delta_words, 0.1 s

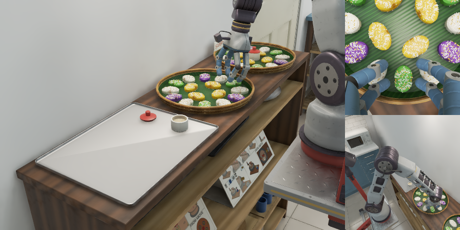R 178 494 1226, -20 98 -9, -46 -1 89, 45, tips 18 -31 147, 18 30 147, -18 30 147, -18 -30 147. Camera 544, -1 46 89, 100 3 0

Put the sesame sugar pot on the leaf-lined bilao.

R left 16 up 24 near 27 tipaway 1 ccw 8 tipright 1 open 1t500500500i500501500m500500500r500500500
